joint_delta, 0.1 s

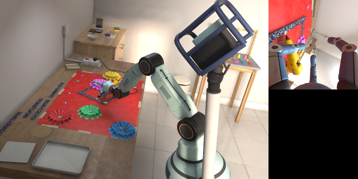R joints 38 38 101 7 -42 13, 539 -486 891, 69 -67 -27, 8 -30 95, 56, tips 0 -31 134, 46 27 146, -20 12 132. Torso joints 158. Base. Camera 222 1124 1722, 4 -89 -45, -99 -11 13

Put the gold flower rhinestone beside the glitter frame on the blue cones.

R508497414524711488490t500504499i489494497m500500500 B500500500
